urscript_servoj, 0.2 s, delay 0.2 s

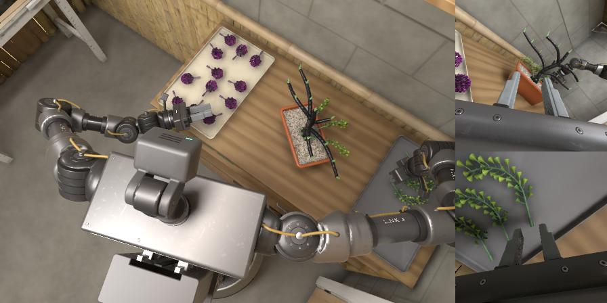R joints 90 72 -124 81 -58 4 -119, 404 -629 802, -2 -2 -100, -63 78 0, 27. L joints 41 51 -99 122 30 2 -104, 426 81 936, 49 -87 3, -72 -39 57, 36. Torso joints 743. Base. Camera 15 -151 1983, 26 11 -96, 28 -96 -4
servoj([1.5785, 1.2601, -2.1651, 1.4203, -1.0112, 0.0713, -2.0700]) # right
rq_move(193) # right
servoj([0.7233, 0.8940, -1.7194, 2.1277, 0.5197, 0.0339, -1.8211]) # left
rq_move(172) # left
set_torso([0.743])
set_base([0.000, 0.000, 0.0000])

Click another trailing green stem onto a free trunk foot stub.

servoj([1.4828, 1.2213, -2.1701, 1.3700, -0.9169, 0.0821, -2.0729]) # right
set_base([0.000, 0.000, 0.0003])
